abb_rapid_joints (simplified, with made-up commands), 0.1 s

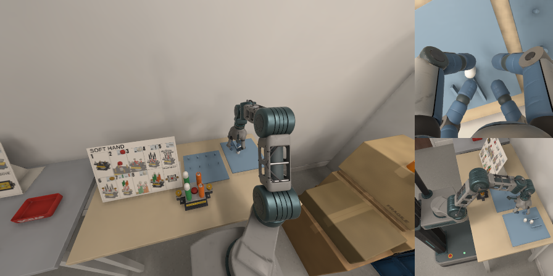R joints 41 -37 29 91 -1 60 -27, 609 -136 114, 0 1 -100, 91 41 0, 38, tips 0 -28 157, 28 0 157, 0 28 158, -28 0 158. Torso joints 588. Base. Camera 23 148 748, 74 -13 -67, -17 -99 0
MoveAbsJ [40.9,-36.7,29.5,91.1,-1.1,59.6,-27.3], v10, fine, tool0;
g_MoveTo 37.5;
Set_thumb [0.0,-28.2,157.2];
Set_index [28.0,0.0,157.3];
Set_middle [0.0,28.4,157.8];
Set_ring [-27.9,0.0,157.6];
Set_torso [588.1];
Set_base [0.0,0.0,0.0];

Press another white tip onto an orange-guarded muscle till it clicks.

MoveAbsJ [42.2,-34.7,37.6,83.1,-0.5,59.0,-28.4], v400, fine, tool0;
g_MoveTo 37.9;
Set_thumb [0.0,-28.8,157.2];
Set_index [28.6,0.0,157.4];
Set_middle [0.0,28.3,157.9];
Set_ring [-28.1,0.0,157.6];
